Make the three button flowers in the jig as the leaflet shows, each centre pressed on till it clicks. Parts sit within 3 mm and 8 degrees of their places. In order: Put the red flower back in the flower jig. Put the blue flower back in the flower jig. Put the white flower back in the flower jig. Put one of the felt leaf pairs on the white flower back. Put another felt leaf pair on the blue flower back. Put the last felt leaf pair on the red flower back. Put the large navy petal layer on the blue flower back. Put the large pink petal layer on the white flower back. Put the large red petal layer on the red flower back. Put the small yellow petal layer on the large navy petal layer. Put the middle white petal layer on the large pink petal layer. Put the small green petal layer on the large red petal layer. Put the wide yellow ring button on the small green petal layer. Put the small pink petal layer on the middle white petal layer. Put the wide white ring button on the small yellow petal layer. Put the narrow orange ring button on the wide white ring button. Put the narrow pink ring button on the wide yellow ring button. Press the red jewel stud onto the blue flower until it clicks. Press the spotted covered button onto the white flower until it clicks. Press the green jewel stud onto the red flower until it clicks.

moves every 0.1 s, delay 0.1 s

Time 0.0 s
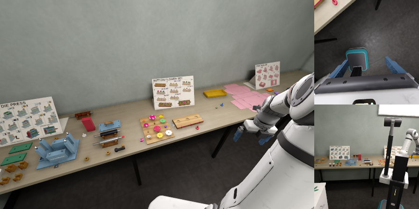C539 R618630339501600500599500484110e566522280 E509539

hold
E509499
E533496
E567493
E602489
E628487
E640485
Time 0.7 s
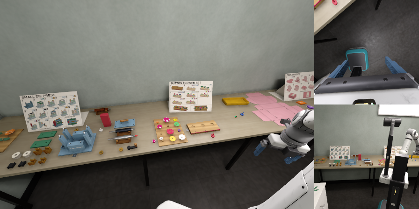C537 R643631304501600500591500458110e578523261 E525537

E636486
E615488
E581491
hold
hold
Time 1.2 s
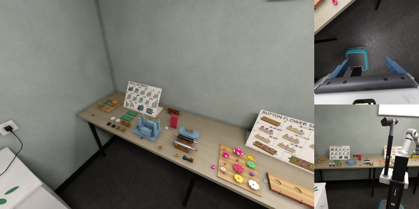C533 R662633210501600500551500414110e583524212 E560533

hold
hold
hold
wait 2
R500502500
R500507500e500507500
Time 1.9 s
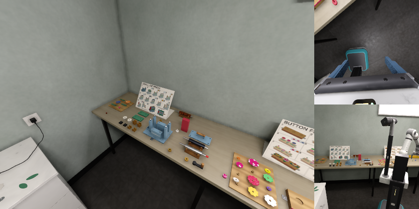C533 R661633203501600500547500412110e583524208 E562533

R500515500e500516500
R500523500e500522500
R500528500e503524500
R500526500e502523500
R500523500e501522500
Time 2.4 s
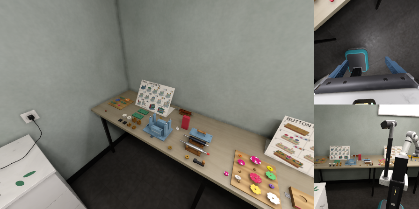C533 R661635203500600500547500412110e583525208 E562533

R500520500e499521500
R500521500e500522500
R500521500e499522500
R500521500e499522500
R500518500e497521500
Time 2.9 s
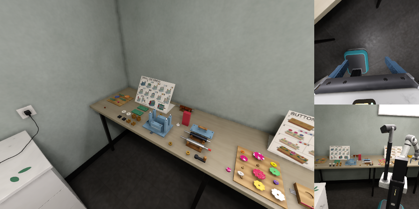C533 R661634204501600500547500412110e583524208 E562533

R500511500e497516500
hold
hold
hold
hold
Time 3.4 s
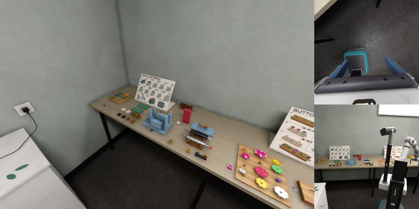C533 R661633204501600500547500412110e582524208 E562533

hold
E499500
E485502
E460504
E427507
E394510
E366513
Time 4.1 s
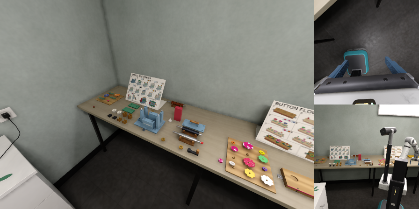C534 R663632231501600500562500421110e584524222 E552534

E348514
E341515
E345514
E360513
E385511
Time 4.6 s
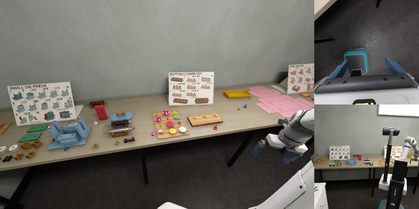C538 R615631341500600500599500486110e565522281 E508538

E418508
hold
hold
hold
hold
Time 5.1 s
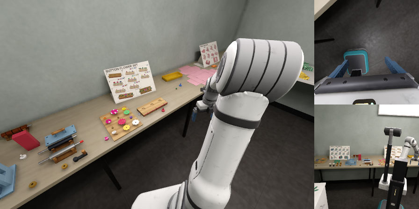C540 R569630374500600500598500521110e543521299 E488540

hold
hold
hold
R491503509500500500460
R481507519500500500460
R470511531499500500460
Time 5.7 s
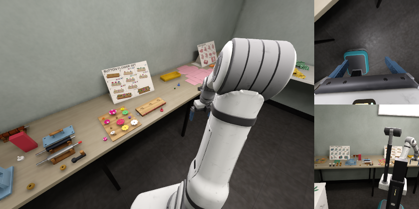C540 R565631377500600500598500522103e542522303 E488540

R463513539500500500460
R458514543500500501460
R457515544500500501460
R457515544500500500460
R457515544501500500460
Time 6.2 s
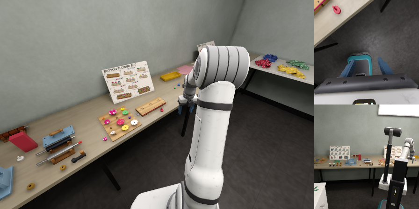C540 R545638398500600499598500522058e537530320 E488540

R456514544501500500460
R457514544501500501468
R457515545
R458516544
R460520542
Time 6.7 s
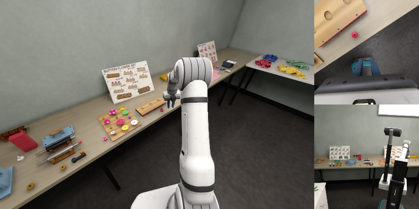C540 R523646420500600500598500522017e528544338 E488540

R464525537
R476527525
R488524513
R497514504
R499505501
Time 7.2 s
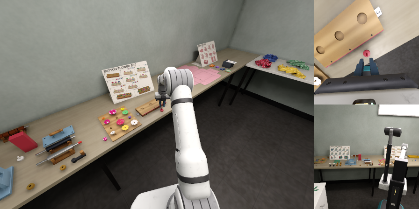C540 R512657431500600500598500521017e522556349 E488540

R500500500500499500500
hold
hold
R500507503
R501515505
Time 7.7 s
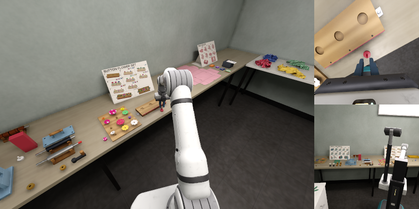C540 R512658432500600500597500522017e522557350 E488540

R501520505
R500518502
R500513500
R500508499
R500504500
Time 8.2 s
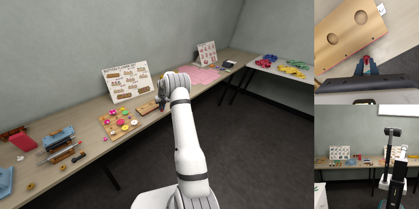C540 R512666433500600500597500522017e522561353 E488540

hold
hold
R500499500500500500483
hold
hold
hold
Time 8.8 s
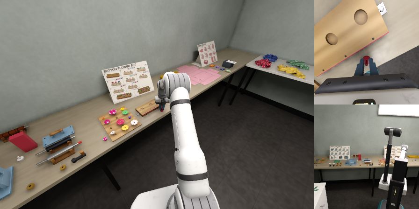C540 R512666433500600500597500522006e522562353 E488540

hold
hold
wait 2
R500485499
R496470499
R480459499
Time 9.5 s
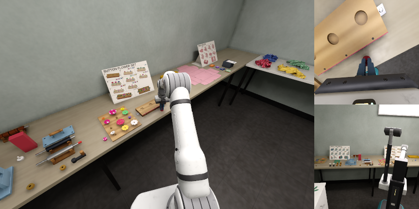C540 R512661433500600500597500522005e522559351 E488540

R461462498
R443475497
R434491496
R432505496500500500500
R436513496
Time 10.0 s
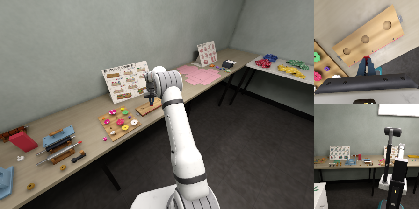C540 R484651431500600500597500522005e509559348 E488540

R455520496
R475524498
R491517500
hold
hold
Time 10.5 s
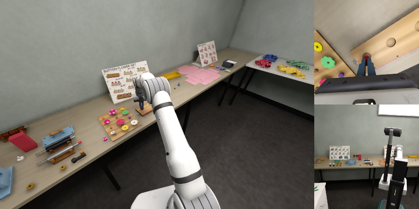C540 R471659430500600500598500522005e502565350 E488540

hold
hold
R501501501
R501502502
R500503504
R500503505
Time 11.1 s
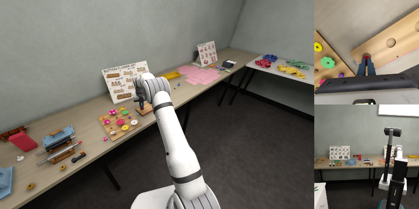C540 R471660431500600500597500522005e502566351 E488540

R500504504
R500505501
R500506500
R500504499
R500502500500500500512
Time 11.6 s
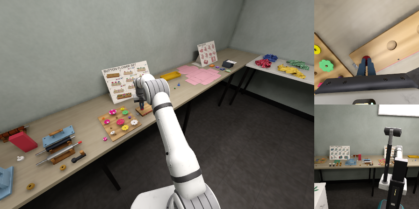C540 R471662432500600500597500522005e501568352 E488540

hold
R500500500
hold
hold
hold
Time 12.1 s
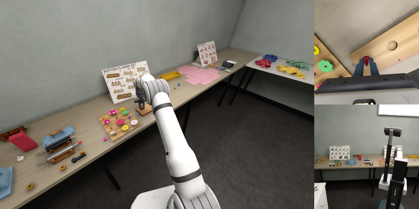C540 R471662432500600500597500522017e501568352 E488540

R500486500
R498473498
R486465491
R470468482
R453476473
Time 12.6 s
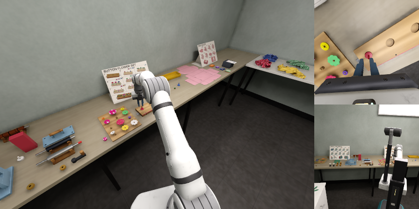C540 R466651429500600500598500522017e499562347 E488540

R445484467
R441489464
R439489464
R439489464
R440489464
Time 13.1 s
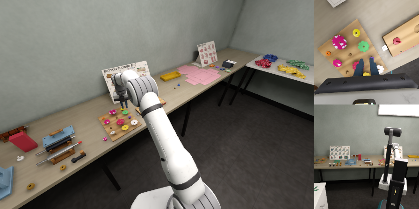C540 R436644411500600500597500522017e486559337 E488540

R440489464500500500500
R440489464
R440489465
R444489467
R455492473
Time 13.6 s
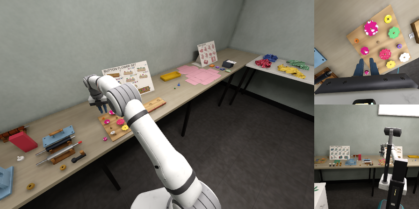C540 R406638393500600500598500522017e471563329 E488540

R468495480
R484497490
R494498497
hold
hold
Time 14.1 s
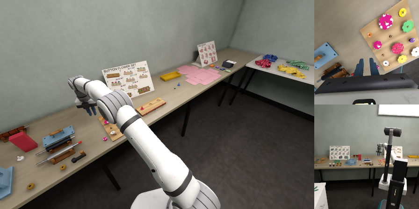C540 R398637388500600500598500522017e467567327 E488540

B501500498
B505500492
B512500483
B518499471
R501501502 B523499458
B529498448
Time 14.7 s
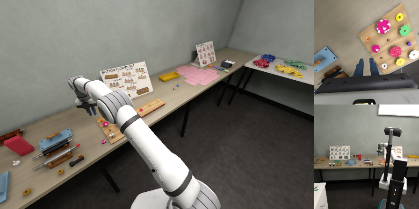C540 R398637388500600500598500522017e468566329 E488540

R501500501 B535497439
B540495430
R501501502 B544494422
R501500501 B547492416
B550490414
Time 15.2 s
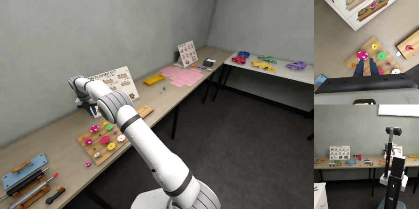C540 R398637389500600500598500522017e469566332 E488540

B551488415
B553486418
B554483421
B553481422
B550478424
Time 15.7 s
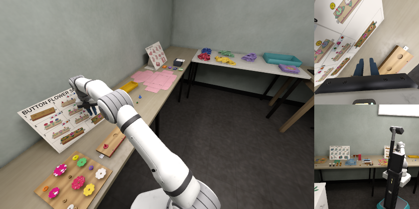C540 R398637389500600500597500522017e468566332 E488540

B549475433
B546473438
B542470443
B537468451
B532466459
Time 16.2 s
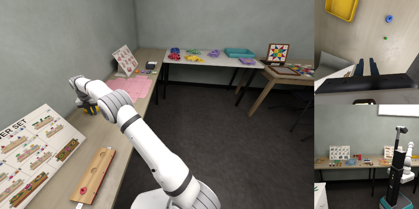C540 R398637389500600500598500522017e468566330 E488540

R500500498 B526464467
R500499498 B520462477
B513461487
B506459497
R500499498
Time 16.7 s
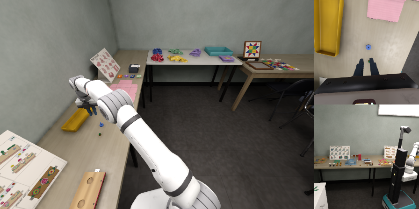C540 R398637388500600500598500522017e467566327 E488540

R499499497
hold
hold
hold
hold
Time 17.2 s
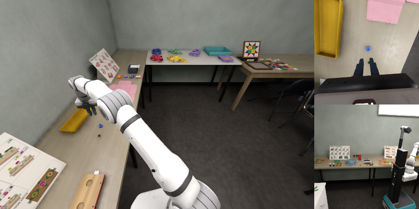C540 R398637388500600500598500522017e467566327 E488540

hold
hold
hold
R502511501 B500500500
R504524504
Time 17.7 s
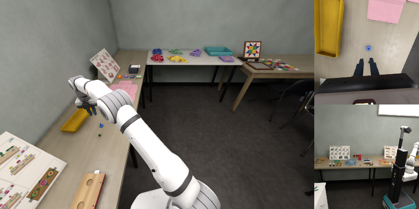C540 R398637388500600500597500522017e467566327 E488540

R505540507500501500500
R507545508500502500500
R507539506
R506529506500501500500
R504514503
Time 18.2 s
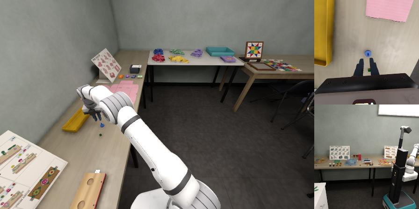C540 R401656391500600500598500520017e467572330 E488540

R502504500
hold
R499499499
hold
R499499499
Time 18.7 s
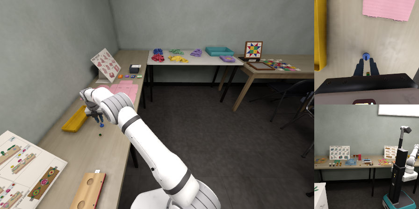C540 R402658392500600500598500520017e466572331 E488540

hold
R499500499
hold
R499499499
hold
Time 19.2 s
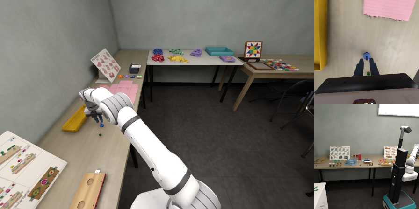C540 R401658391500600500598500520017e466572331 E488540

hold
hold
R501507500
R501515500
R501519500
R500517500
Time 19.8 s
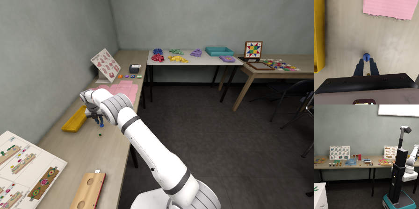C540 R401663391500600500598500520017e466574331 E488540

R500512499
R500508499
hold
hold
R500499500500500500483
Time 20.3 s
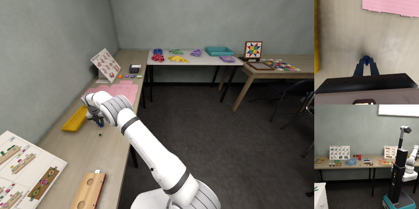C540 R401666391500600500598500520017e465575332 E488540

hold
hold
hold
hold
hold
hold
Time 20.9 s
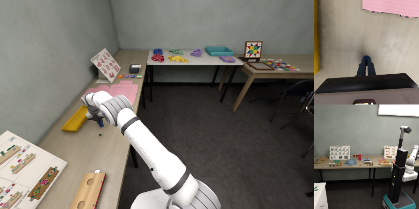C540 R401666391500600500598500520005e465575332 E488540

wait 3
R501501500
hold
hold
R501487500
R501472497
R504459483
R507460464
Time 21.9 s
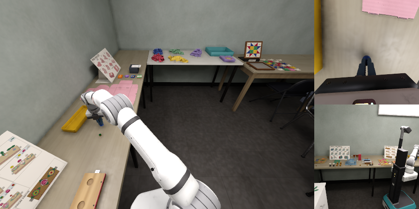C540 R402659390500600500598500520005e467569329 E488540

R510472447
R513488437
R514498433
R514499432
R514499432
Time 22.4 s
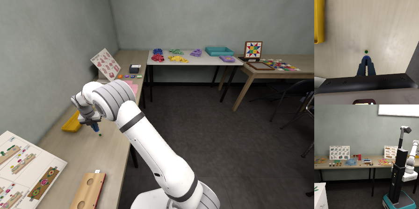C540 R407650362500600501598500520005e474546311 E488540

R515500432
R514500433
R514499433
R514499433
R514501433
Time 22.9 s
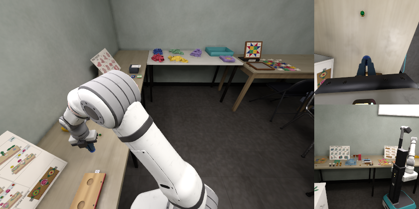C540 R415650328500600501598500520005e481533293 E488540

R514506435
R512513440
R509520458
R504522477
R502516493
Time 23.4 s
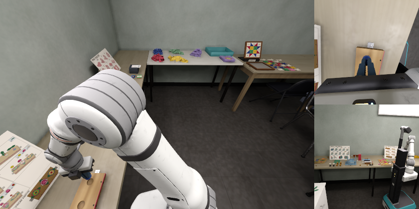C540 R421656301500600500598500520005e482531283 E488540

hold
R500500500
hold
hold
R500500500
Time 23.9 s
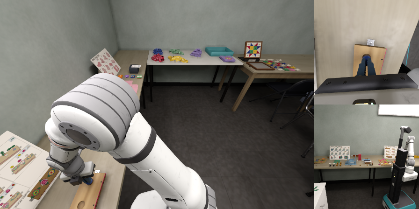C540 R421659299500600500598500520005e481531283 E488540

hold
R500503500
R500505501
R500506501
R500505500
R500505500
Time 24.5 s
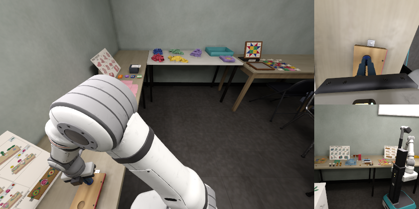C540 R421661300500600500598500520005e480532284 E488540

R500505500
hold
R500501500500500500512
hold
hold
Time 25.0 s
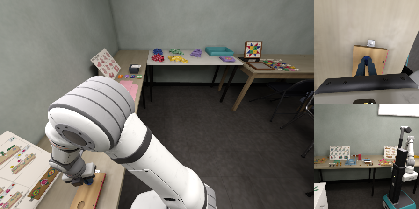C540 R421662300500600500598500520017e479533284 E488540

hold
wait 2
R500487500
R500475500500498500500
R498471498500489500500
R496476495500479500500
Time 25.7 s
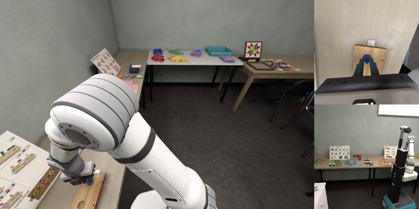C540 R421656300500600500597500522017e483530283 E488540

R491483491500473500500
R488487487500471500500
R485491483500470500500
R482493481500470500500
R482493481500470500500
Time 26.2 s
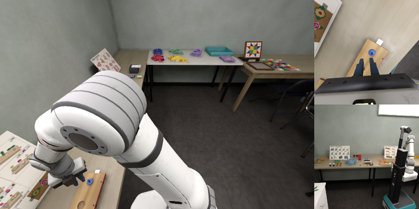C540 R415649293500600500576500565017e484529279 E488540

R482493481500470500500
R483494481500470500500
R482494480499470500500
R482494481499470500500
R482494481500471500500
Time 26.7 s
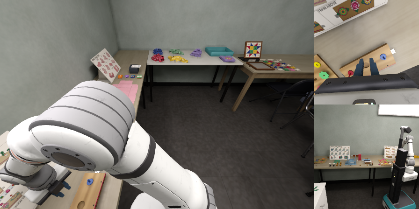C540 R406645284500600500532500595017e480531275 E488540

R482494481500471500500
R482493481500470500500
R482493481499470500500
R482493481499470500500
R482494481500470500500
